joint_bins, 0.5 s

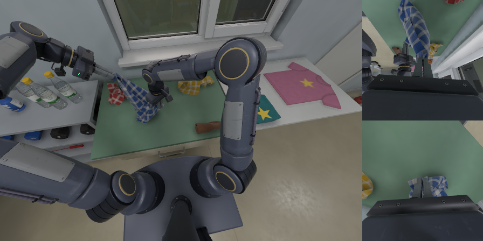R joints -28 42 9 90 -26 60 11, 453 33 893, 4 4 -100, -63 78 1, 3. L joints 19 21 17 74 15 79 -100, 520 214 1072, 14 -64 -75, 99 3 17, 2. Torso joints 435. Base. Head -10 60. Camera 39 -10 1432, 49 -9 -87, -18 -98 0

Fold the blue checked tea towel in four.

148 79 149 143 130 147 53 2 119 100 123 148 105 125 151 0 128 128 128 128 128 128
